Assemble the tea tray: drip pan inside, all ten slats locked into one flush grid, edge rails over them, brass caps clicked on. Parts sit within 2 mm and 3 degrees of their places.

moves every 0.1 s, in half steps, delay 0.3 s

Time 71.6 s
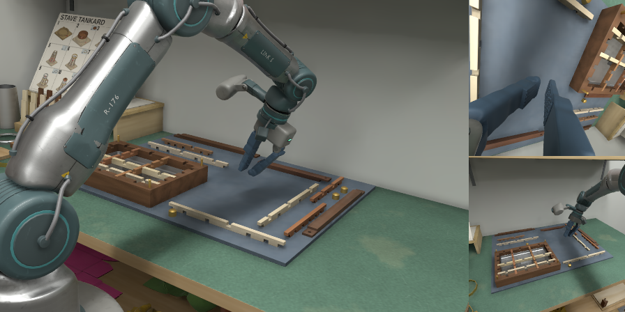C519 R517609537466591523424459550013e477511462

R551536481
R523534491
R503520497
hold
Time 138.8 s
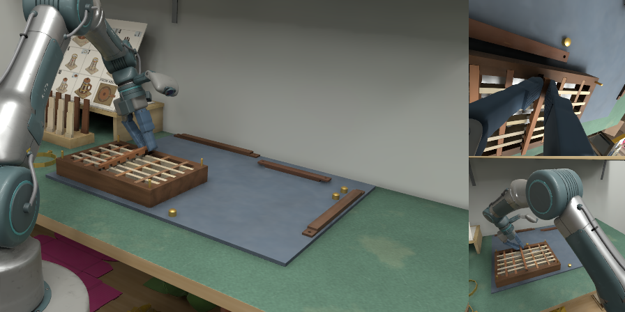C519 R453613577536591480575459447009e418518502

hold
R501500496
R501500498
hold
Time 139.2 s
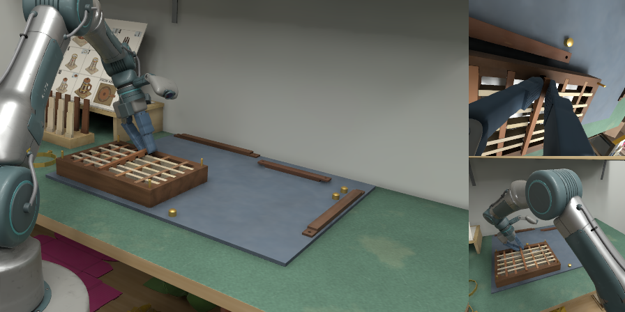C519 R453615577537591481575459448009e418518502

hold
hold
R501494498500500500510
R501494498500500500505
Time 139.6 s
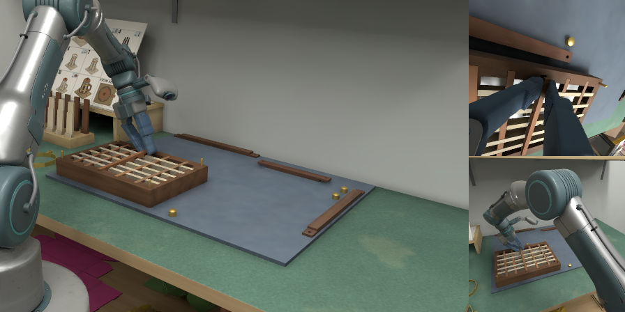C519 R453616577536591481575459448009e418518503

R501494498
R503496495
hold
hold
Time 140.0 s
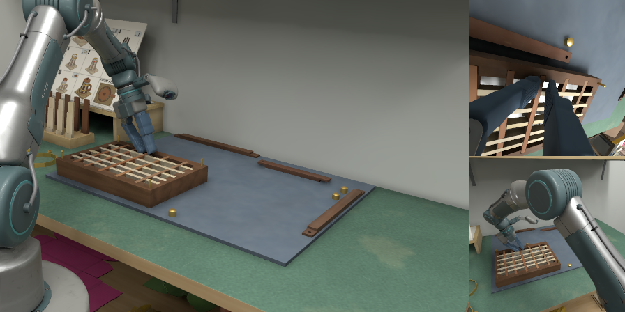C519 R453615577536591481575459447014e418518502

hold
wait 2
R499482498
R503464495500502500500
R521452486506516500500
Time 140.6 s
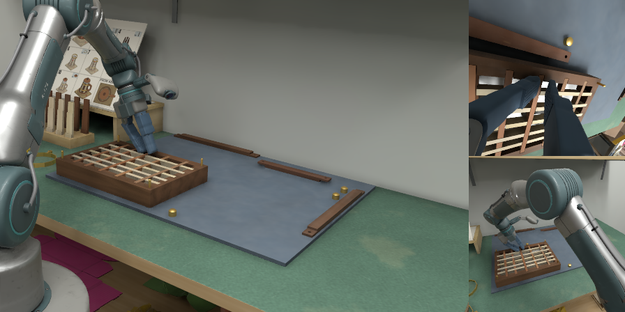C519 R453615577537591481575459448014e418518502

R543452475515530500514
R565464467523548500500
R580484458527560500500
R589496456527566500500
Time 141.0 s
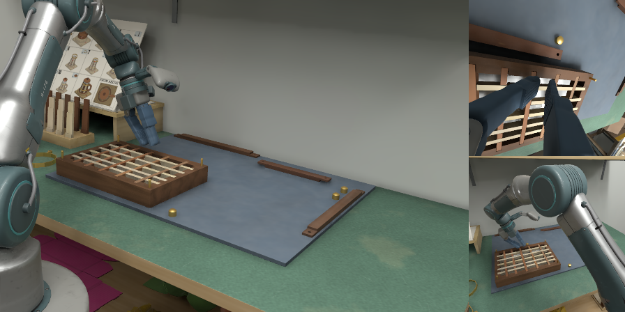C519 R456608576535592481570461441014e419516500

R589498454527566500500
R587498454525566499500
R587496454523566502500
R587498456521568502500
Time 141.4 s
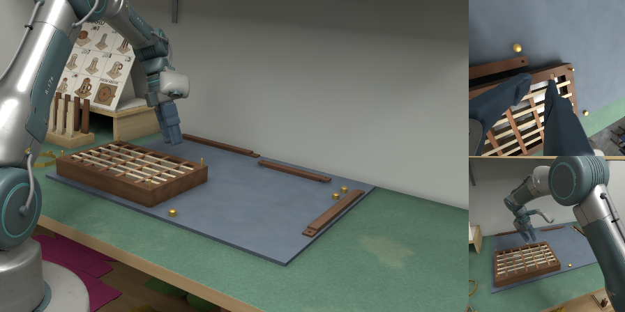C519 R473605567528595485537475411028e427510492

R587498456521568502500
R585498457520568503500
R587496454518568505500
R587498454516568506500
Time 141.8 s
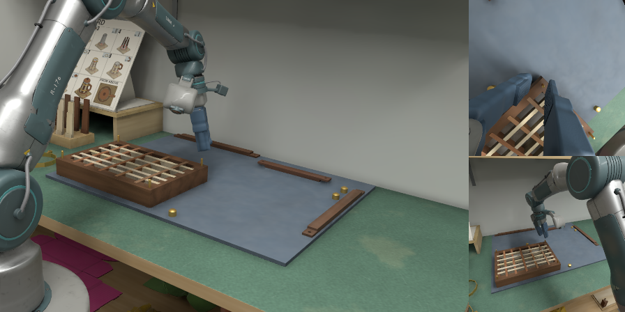C519 R491605559521597489489491401028e437508486

R587498454516568506500
R585498457514568506500
R585498457512568507500
R585498457510568507500
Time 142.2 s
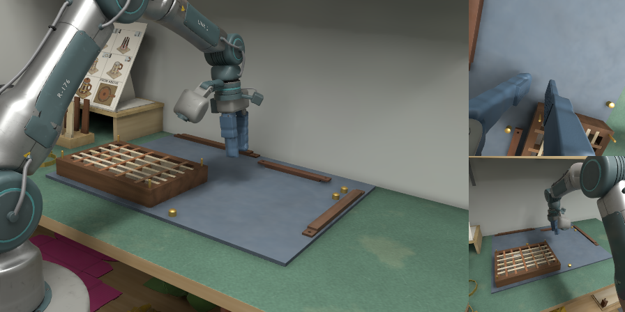C519 R509605549512599494442502418028e447508482

R585498455511570509500
R585498457509570510500
R587498456507568509500
R585498457507568509500
